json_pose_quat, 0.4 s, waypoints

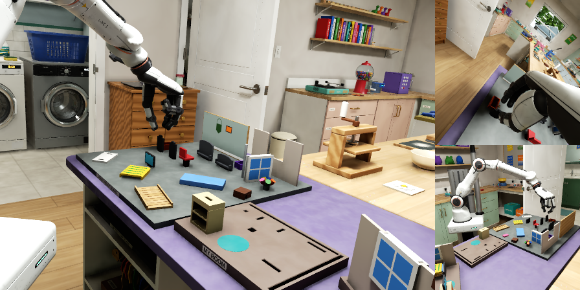R 302 705 108, 3 3 -100, 78 62 4, 23, tips 21 44 177, 34 88 178, 9 88 178, -14 57 94, -31 55 85. Base. Camera 473 -488 378, 2 97 -26, 100 1 10
{"arm": {"position": [0.302, 0.705, 0.108], "rotation": [0.009, 0.434, 0.901, 0.021], "gripper": 0.023, "thumb": [0.021, 0.044, 0.177], "index": [0.034, 0.088, 0.178], "middle": [0.009, 0.088, 0.178], "ring": [-0.014, 0.057, 0.094], "little": [-0.031, 0.055, 0.085]}, "base": [0.000, 0.000, 0.000]}

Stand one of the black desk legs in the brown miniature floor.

{"arm": {"position": [0.303, 0.704, 0.064], "rotation": [0.009, 0.437, 0.899, 0.020], "gripper": 0.022, "ring": [-0.015, 0.057, 0.094], "little": [-0.030, 0.055, 0.085]}}
